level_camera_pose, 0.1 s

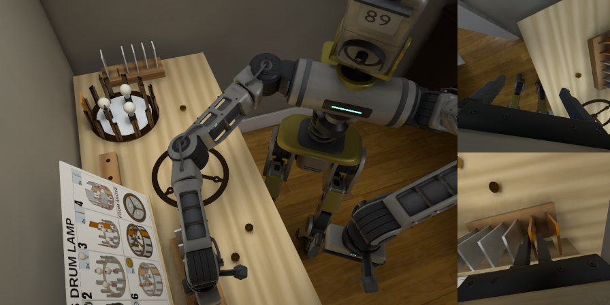R -31 848 179, -1 100 0, 36 0 -93, 14. L 276 723 222, 0 100 0, -96 0 27, 110. Base. Camera 969, 3 81 58, 100 -4 0
R492712295499600500536500407014 L569681305500600500404500527110 B500500500

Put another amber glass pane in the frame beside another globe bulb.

R492712295500600500536500407000
